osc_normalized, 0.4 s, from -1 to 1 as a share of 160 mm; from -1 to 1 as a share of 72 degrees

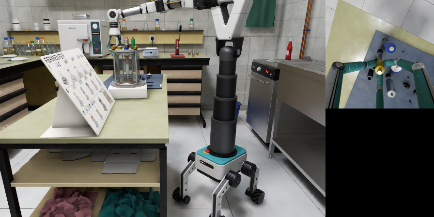R 306 -794 978, 0 0 -100, -69 72 0, 14, tips 0 -14 198, 12 7 198, -11 6 198. Base. Camera 1223 870 1157, -61 -74 -30, -77 64 0

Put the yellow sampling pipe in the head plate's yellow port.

[0.000, -0.002, 0.234, 0.000, 0.000, 0.000, 1.00, 0.000, 0.000, 0.000, 0.000, 0.000, 0.000, 0.000, 0.000, 0.000, 0.000, 0.000, 0.000]
